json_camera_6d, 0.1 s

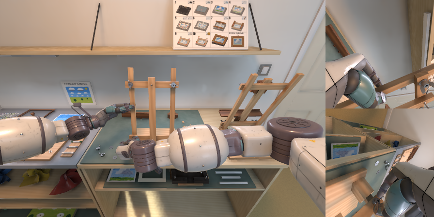R -151 163 660, 1 -25 97, -91 41 12, 6, tips 20 39 153, 24 77 155, 8 54 93. L -158 -9 660, 98 -20 -5, 0 25 -97, 1, tips 23 -44 153, 25 -74 155, 9 -56 78. Base. Head 0 30. Camera 1443, 0 -87 -50
{"right": {"position": [-0.151, 0.163, 0.660], "rotation": [0.424, 0.878, 0.223, -0.906, 0.408, 0.116], "gripper": 0.006, "thumb": [0.020, 0.039, 0.153], "index": [0.024, 0.077, 0.155], "middle": [0.008, 0.054, 0.093]}, "left": {"position": [-0.158, -0.009, 0.660], "rotation": [-0.209, -0.947, -0.245, 0.003, 0.249, -0.968], "gripper": 0.001, "thumb": [0.023, -0.044, 0.153], "index": [0.025, -0.074, 0.155], "middle": [0.009, -0.056, 0.078]}, "base": [0.000, 0.000, 0.000], "head": [0.001, 0.525]}

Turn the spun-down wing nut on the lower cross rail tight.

{"right": {"position": [-0.151, 0.163, 0.659], "rotation": [0.175, 0.950, 0.260, -0.985, 0.169, 0.044], "gripper": 0.004, "thumb": [0.023, 0.041, 0.153], "index": [0.024, 0.076, 0.155], "middle": [0.008, 0.054, 0.093]}, "left": {"position": [-0.158, -0.010, 0.659], "rotation": [-0.210, -0.946, -0.248, 0.002, 0.253, -0.968], "gripper": 0.000, "thumb": [0.024, -0.066, 0.145], "index": [0.028, -0.050, 0.146], "middle": [0.009, -0.056, 0.078]}, "base": [0.000, 0.000, 0.000], "head": [0.001, 0.525]}
